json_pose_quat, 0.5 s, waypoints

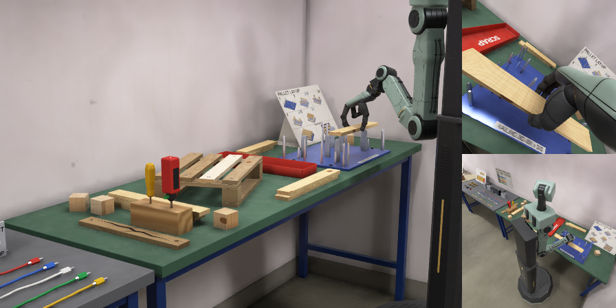R 455 -42 1008, 0 1 -100, 96 30 1, 49, tips 20 21 148, 31 89 150, 8 89 150, -14 51 68. Base. Camera -1452 2140 1496, 77 -60 -21, -62 -79 0
{"arm": {"position": [0.455, -0.042, 1.008], "rotation": [0.003, -0.593, -0.805, -0.005], "gripper": 0.049, "thumb": [0.020, 0.021, 0.148], "index": [0.031, 0.089, 0.150], "middle": [0.008, 0.089, 0.150], "ring": [-0.014, 0.051, 0.068]}, "base": [0.000, 0.000, 0.000]}

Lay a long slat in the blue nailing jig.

{"arm": {"position": [0.464, -0.086, 1.002], "rotation": [0.000, -0.594, -0.804, -0.001], "gripper": 0.034, "thumb": [0.022, 0.049, 0.142], "index": [0.029, 0.075, 0.147], "middle": [0.008, 0.076, 0.146]}}
